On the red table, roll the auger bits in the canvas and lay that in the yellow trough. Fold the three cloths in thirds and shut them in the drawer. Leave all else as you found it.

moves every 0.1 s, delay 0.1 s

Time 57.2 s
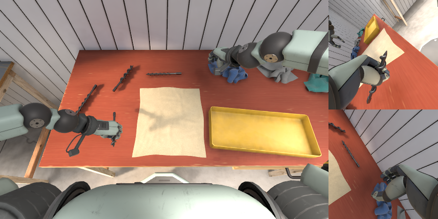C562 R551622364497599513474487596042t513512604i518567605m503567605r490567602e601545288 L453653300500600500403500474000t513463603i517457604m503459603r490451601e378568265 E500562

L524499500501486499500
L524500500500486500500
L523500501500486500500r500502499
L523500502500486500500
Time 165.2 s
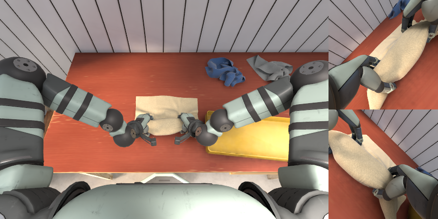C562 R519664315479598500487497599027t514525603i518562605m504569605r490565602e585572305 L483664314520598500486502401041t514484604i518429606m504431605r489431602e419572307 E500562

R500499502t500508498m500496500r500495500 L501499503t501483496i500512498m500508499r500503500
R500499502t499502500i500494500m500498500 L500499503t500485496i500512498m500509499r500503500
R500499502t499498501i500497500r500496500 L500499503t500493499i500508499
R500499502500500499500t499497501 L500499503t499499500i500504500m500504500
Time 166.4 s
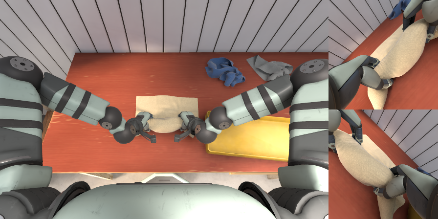C562 R519663317479598500487497599027t513522605i517559605m504565605r490557603e584571305 L483664317521598500486503401028t513480605i518438605m504440605r489436602e418571307 E500562

Rt500501500 Lt500498499m500502500
Rt500502500i500498500 Lt500496499i500502500
Rt500507498i500496499m500499500 Lt501492498i500504500m500504499r500501500
Ri500495499m500498500 Lt501488497i500506499m500505499
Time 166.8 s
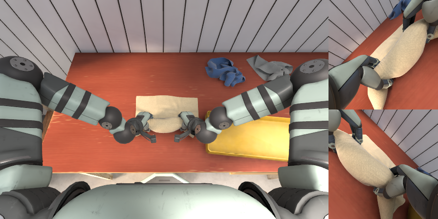C562 R519663317479598500487497599027t513523605i517558605m504565605r490557603e584571305 L483664317521598500486503401027t513479604i518438605m504440606r489436602e418571307 E500562

Rt501507498 Lt501488497i500507499
Lt501488497r500502500
Lm500505499
Rt500507498i500495499 Lt500491498i500505499
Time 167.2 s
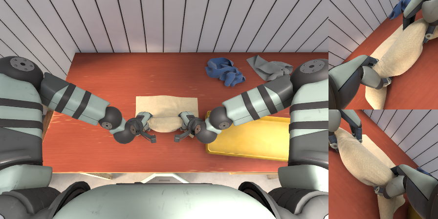C562 R519663317479598500487497599023t513525604i517557605m504563605r490557603e584571305 L483664317521598500486503401017t513472603i518442605m504443605r489438602e418571307 E500562

Rt500509498i500494499m500499500 Li500505499m500504499r500502500
Lt500493498i500505499m500504499
Rt501508498 Lt500498500i500503500m500503500r500501500
Rt501508498i500494499m500499500r500499500 Lt500499500i500502500
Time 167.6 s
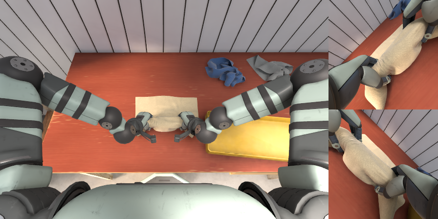C562 R519663317479598500487497599020t513527603i517557605m504562605r490557603e584571305 L483664317521598500486503401014t513471603i518443605m504444605r489440602e418571307 E500562

Lt500498500r500501500
Rm500499500
R500499499499500500500 Lt500499500i500501500
R499499499497500500500r500499500 L500499499497500500500
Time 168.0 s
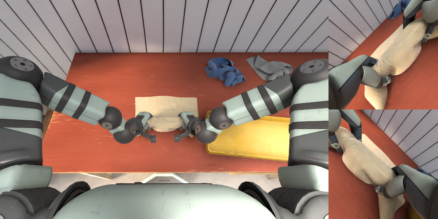C562 R519663317479598499487498599019t513528603i517557605m504561605r490556603e584571305 L483664317521598500486503401015t513472604i518443605m504445605r490441602e418571307 E500562

R499499500494500500500i500493499 L500499499494500500500
R499498500491500500500 L500498500491500500500e499493500
R500497499489500500500 L500497499489500501500t500499500
R500497499489500500500m500499500 L500497500489499501500t499500500m500501500
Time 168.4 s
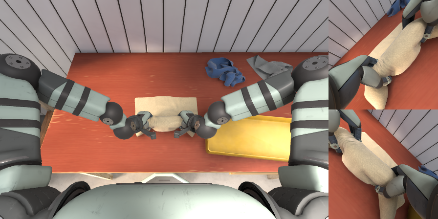C562 R519663317479597488487509599018t513528603i518557605m504561605r490556602e584568305 L483664316521597488486491401016t513473604i518443605m504446605r490441602e418568307 E500562

R500497500489500500500t501509498i500492499 L500497500489499500500
R500497500488499500500t501511497i500491498m500498500r500499500 L500497500489500500500
R499496500488499500500t501513496i500490498 L500497500488500500500
R499496499489500500500i500489497m500498499 L500497500488500500500t500499500i500499500
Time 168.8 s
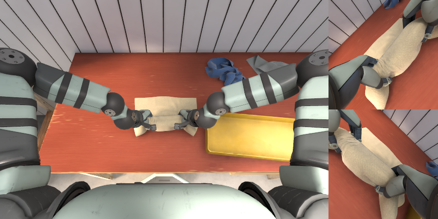C562 R519662316480594472487526596017t513529603i518557605m504560604r490555603e583564305 L483663316521594472486475404017t512475604i518443605m504446605r490441602e419564307 E500562

R499496500489500501500r500499500e501497499 L500497500489500500500
R500497500489500501500e502500499 L500497500489500500500
R500497500488499500500 L500498500489500501500t501499500
R500497500489499500500 L500498500489500501500i500501500
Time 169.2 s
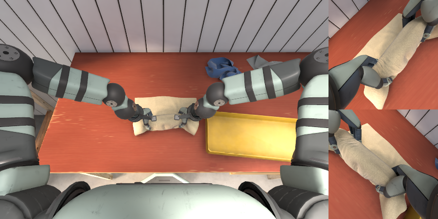C562 R518661316479588457487541590014t513531603i518555604m504558604r490554602e583563305 L483662316521588457487459410019t512476605i518442605m504446605r490441602e419562306 E500562

R500497500489499500500 L500498500489500500500
R500497500489500501500 L500498500488500500500
R500497500489500501500 L500498500488501500500e504504502
R500498500489499500500 L500498500489501500500
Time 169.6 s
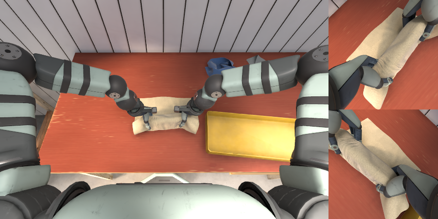C562 R519660316479580443487555582012t513532602i518555604m504558604r490554602e581563306 L484661316520580443487445418020t513477605i518442605m504446605r490441602e421562307 E500562

R500497501489499500500 L499498501489500500500
R499497501489500501500 L500498501489500500500
R500497500489500501500 L500498501489500500500
R500498500488499500500 L500498500489500500500
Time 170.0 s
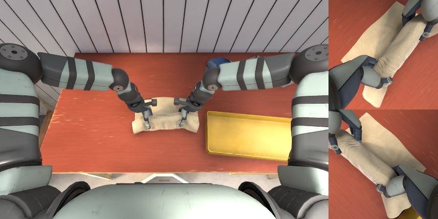C562 R519659316479569431487568572012t513532602i518556604m504558604r490554603e579564307 L483660316520569431486432428019t513476605i518442605m504446605r490441602e423564308 E500562

R500497501489499500500i499490498 L500498500488500500500
R499497501489500501500 L500498501488500500500
R500497500489500501500 L500498501489500500500
R500498500489500500500 L500497500489500500500
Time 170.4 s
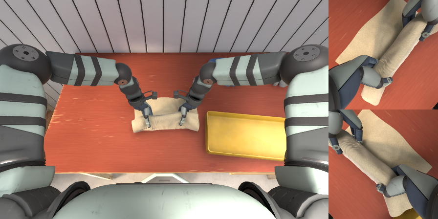C562 R518658317479556420487579560011t513533602i517555604m504558604r490554603e574565308 L483659316521557420486421440019t513476605i518442605m504446605r490441602e427565309 E500562

R500497501489499500500 L500497500489500500500
R500497501489500501500 L500497501489500500500
R500497501489500501500 L500498501489500500500
R501498500489500500500i500491498 L499498501488500501500
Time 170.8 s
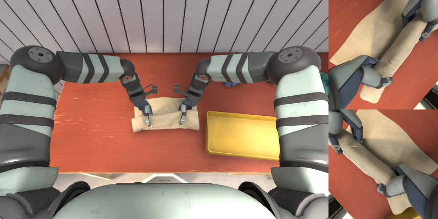C562 R518657317479542412486588546011t513533602i517555604m504558604r490554602e569568310 L483658317521543412486412454019t513476605i518442605m504445606r490441602e432568311 E500562

R501497501489499500500t501507498 L500497501488500500500
R500497501489500500500 L500497500489500500500
R499497500488500500500m500500501 L500497500489500500500
R500497500488500500500 L499497501489500500500
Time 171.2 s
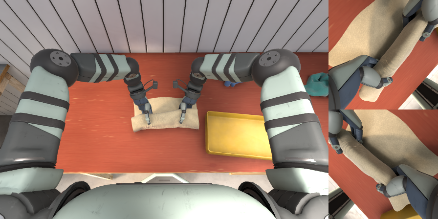C562 R518656318479527406487594530011t513533602i517555604m504558604r490554602e560571311 L483656317521528406487406469019t513476605i518442605m504445606r490441602e440571312 E500562

R500496501489500501500 L500497501489500500500
R500497500490500501500t501506498i500492499r499499500 L500497500489500500500
R500497500492500501500t500505499i500493499 L500497500491500500500
R500497499494500500500t500504499i500494499 L500497499493500500500
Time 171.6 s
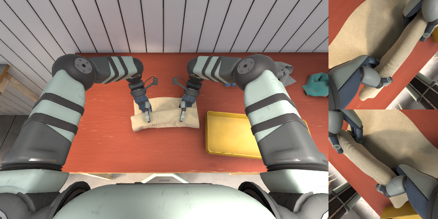C562 R518654319479513403486598516012t513532602i517555605m504558605r489554602e552575311 L483655318521513403487402484018t513475605i518443605m504445606r490441602e448575312 E500562

R500497499496500500500t500503499i500494499m500501500 L500497499495500500500
Rt500501500i500495499
R500498498499500501500t500500501i500496499m500502500
hold
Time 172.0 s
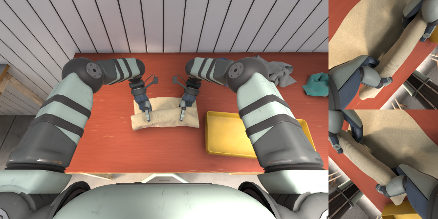C562 R518654319479509403486598512014t513531603i517555605m504559605r489553602e550577311 L483654318521508403486402489018t513475605i518443605m504445606r490441602e451577312 E500562

Rt500501500i500496500
Rt500501500
Rt499500500i500496500
Rt500499500r500499500 L499499497
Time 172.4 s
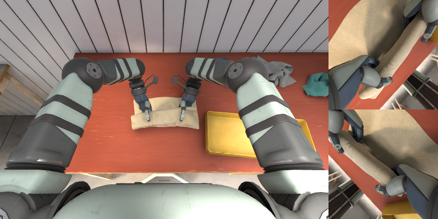C562 R518654319479508403486598511016t513530604i517557606m504560605r489553602e550577311 L483654318521509403487402488018t513475605i518443605m504445606r490441602e451577312 E500562

R500499498i500496499
Rt500499500
L500499498
R501499498t500504499i500495499
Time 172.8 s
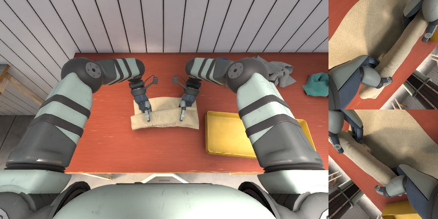C562 R518654319479508403486598511018t513528604i517556605m504560605r489552602e550577311 L483654318521509403487402488018t513475605i518442605m504445606r490441602e450577312 E500562

Rt500508498i500492499m500498500
R501499498t500509498 L499499498
R502500498i500492498 L498500497
R504500498501500499500t500502499i500493498 L496501497
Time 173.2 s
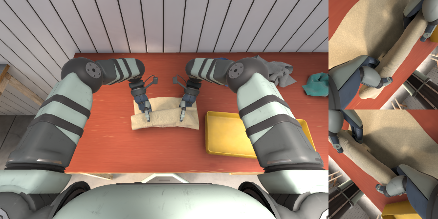C562 R519654319479508403486598511008t513535602i517553605m504559605r489552602e550577311 L483655318521509403487402488018t513475605i518442605m504445606r490441602e450577312 E500562

R505501497t500498500i500497499r500499500 L495501497
R506500497t500496501i500499500 L494501497500501500500t499502500i500503500m500499500r500503500
R506500497t500496502i500500501m500501501 L494500497
R504500498t499491502i500504501m500499501r500502500 L496500498i500504500
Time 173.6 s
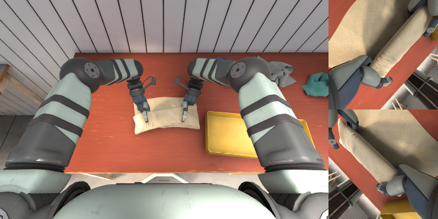C562 R521655318479509403487598512011t513532603i517552605m504559605r489552602e552576311 L481655318520508402486402489019t513476605i518443605m504446605r490443602e449577312 E500562

Rt499491502i500505501m500497501r500505500 Lt500501500m500498500
Ri500504500 Lm500498500
Ri500502500
Lm499498500
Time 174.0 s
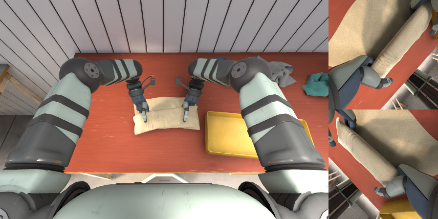C562 R521655318479509403487598512021t512524605i517558606m504556606r489556602e552577311 L480655318520508402486402489020t512477605i518445605m504444605r490444602e449577312 E500562

hold
Ri500499500
Ri500498499
Li499501500
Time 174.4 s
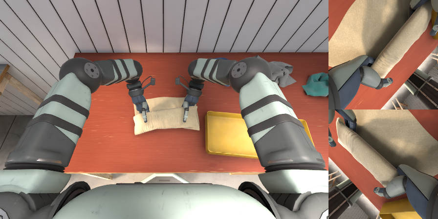C562 R521655318479509403487598512021t512523605i517558606m504556606r489556602e552577311 L480655318520508402486402489020t512477605i518445605m503444605r490444602e449577312 E500562

Ri501497499
Lm501500501
Ri500497500
hold
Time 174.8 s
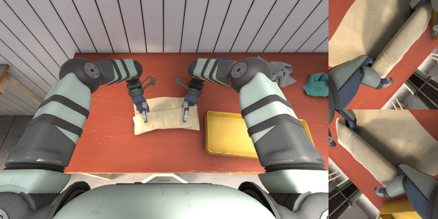C562 R521655318479509403487598512020t512523605i518557605m504556606r489556602e552577311 L480655318520508402486402489020t512477605i517445606m503443606r490444602e449577312 E500562

Lm500501500
Ri500497500 Li501501499
hold
hold
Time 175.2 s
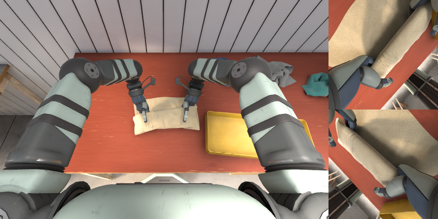C562 R521655318479509403487598512020t512523605i518555605m504556606r489556602e552577311 L480655318520508402486402489020t512477605i518445605m503444606r490444602e449577312 E500562

hold
hold
hold
Li500500501
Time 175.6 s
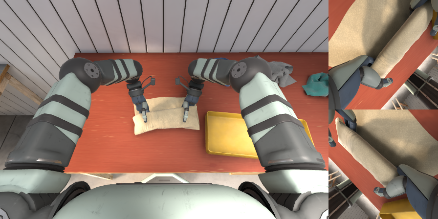C562 R521655318479509403487598512020t512523605i518555606m504556606r489556602e552577311 L480655318520508402486402489020t512477605i518445605m503444606r490444602e449577312 E500562

Ri499499499
hold
hold
hold
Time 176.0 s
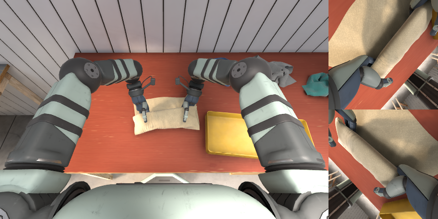C562 R521655318479509403487598512020t512523605i517555605m504556606r489556602e552577311 L480655318520508402486402489020t512477605i518444606m503444606r490444602e449577312 E500562

Li500501499
R502499498i501500500 L498499498
R504499498 L496499498
R507499499 L493499498
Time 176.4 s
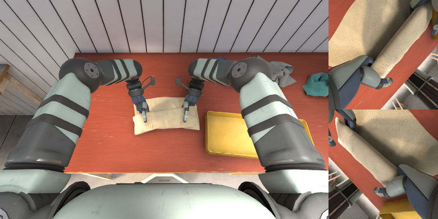C562 R522655318479509403487598512020t512523605i518556605m504555606r489556602e552576311 L480655318520508402486402489020t512477605i518444605m503444606r490444602e449577312 E500562

R508499499 L492499498i499501500
R508499499i500499500m499500499 L492499499
R509499498500500500500 L492499499
R509499498 L491499498i500502500
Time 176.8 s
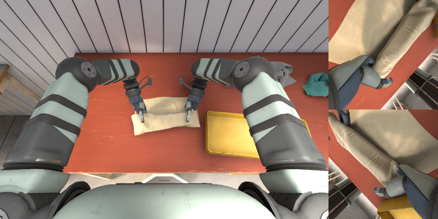C562 R525655318479509403487598512020t512523605i518556605m503555605r489556602e554576311 L477655318520508402486402489020t512477605i517444605m503444606r490444602e447576312 E500562

R508499499m500501500 L491499498
R508499499 L492499498
R508499499i499499501 L492499498
R508499498 L492499499
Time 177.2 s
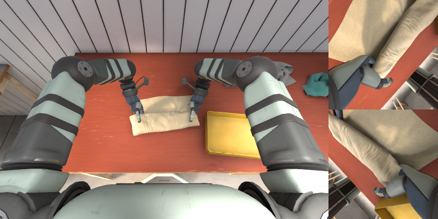C562 R529655318479509403487598512020t512523605i518556605m503556605r489556602e555576311 L473655318520508402486402489019t512477605i517445605m503444606r490444602e445576312 E500562

R507499498 L493499499
R505500498i500498500 L495499499
R503500499 L496500498i501500500
Ri500499499
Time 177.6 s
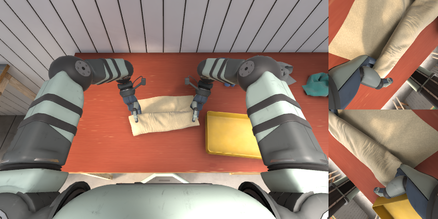C562 R531655318479509403487598512020t512523605i517555606m503556605r489556602e556576311 L471655318520508402486402489019t512477605i517445605m503444606r490444602e444575312 E500562

hold
R500499498i500500499
hold
Ri501500500 L500499499501500500500i499500500
R501499501503500500500 L499499502504499500500
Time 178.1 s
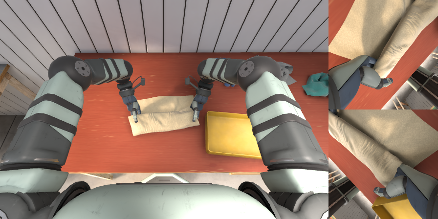C562 R531655318479509403487598512020t512523605i517555605m503556605r489556602e556576311 L471656318520509402486402488020t512477605i518445605m503444606r490444602e444575312 E500562

R501500504507500501500 L498499505507499500500
R501500507511500501500 L497500508510500500500
R503501510513500500500 L497501511513500500500
R503500513513500500500 L498500514513500500500
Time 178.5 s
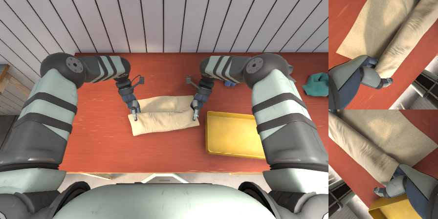C562 R532656322479521405486596525020t512523605i518556605m503556605r489556602e561572311 L470657322520522405486404475020t512477605i517444605m503444606r490444602e439572312 E500562

R502500514512500500500 L498500514512500500500
R501499514511501500500 L498499514511500500500
R501499514510501500500 L498499514510500500500
R501498514510500500500i499499500 L498498515509500499500
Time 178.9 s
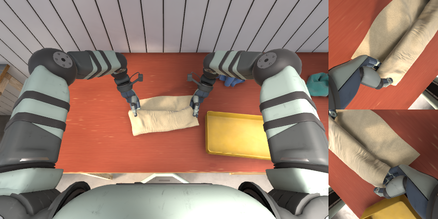C562 R533657328478536409486591539020t512523605i518556605m503556605r489556602e564569311 L469657328520536409487409461020t512477605i517444605m503444606r490444602e437569311 E500562

R501497514509500500500 L498498515509500499500
R501496514509500500500 L498496514509499500500
R501494513510500500500 L499493513510499500500i501500499
R501489511511500500500 L499490511511500500500
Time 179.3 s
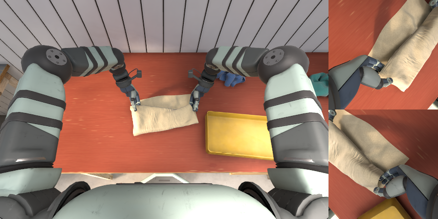C562 R533656335479548415486585551020t512523605i517556606m503556605r489556602e566567310 L468656335521548415486415449020t512477605i517444605m503444606r490444602e434566311 E500562

R501486509511500500500 L499487509512500500500
R500484506511500500500 L500484506512500500500
R500483504511500500500 L500482504511500500500i500501500
R500484503510500500500i501500500 L500484503510500500500
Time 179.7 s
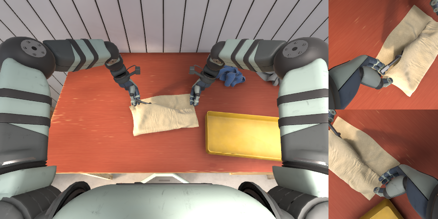C562 R533650339479561424486576564020t512523605i517555605m503556605r489556602e572559308 L468651339521561424486425436020t512477605i518444605m503444606r490444602e428559309 E500562

R501486502509500500500 L499486502509500500500
R500489502507500500500i500501500 L500489501507500500500
R500492501505500500500 L500491501505500500500
R500495500503500500500 Li499501501
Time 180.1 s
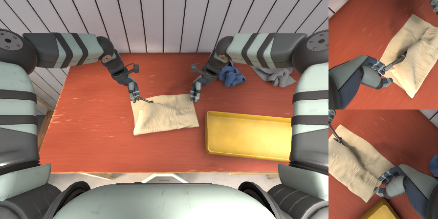C562 R533646340479569431486568572020t512523605i517556605m503556605r489556602e576554306 L468646341521569431486432428020t512477605i518444605m503444606r490444602e424554307 E500562

L500498499
hold
hold
hold
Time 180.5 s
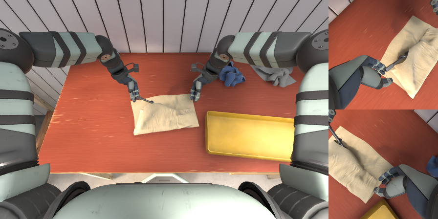C562 R533646340479569431486568572020t512523605i517556605m503556605r489556602e576554306 L468646340521569431486432428020t512477605i517444606m503444606r490444602e424554306 E500562

L500500497
L500501494
L500503491i500501499e496505500
L500504489e493506499
L500504489
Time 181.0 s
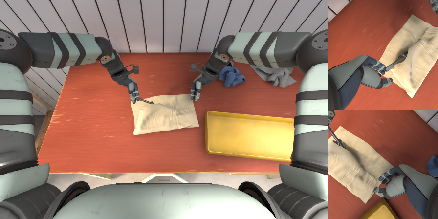C562 R533646340479569431486568572020t512523605i517556605m503556605r489556602e576554306 L468647338521569431486432428019t512477605i517445605m503444606r490444602e422555306 E500562

L500504489
L500504489i501500500
L500504489
L501504489
